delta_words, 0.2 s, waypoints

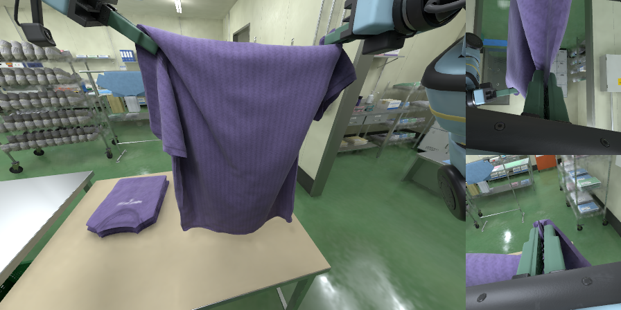R 198 -40 380, -21 20 96, 98 -1 21, 5. L -152 -30 359, 77 57 29, -24 -17 96, 3. Base. Head 0 30. Camera 1457, 0 50 86, 100 0 0

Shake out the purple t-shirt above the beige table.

R right 1 near 1 tipaway 0 close 5 L right 1 up 1 near 1 tipaway 0 close 2 B490470517 E499500
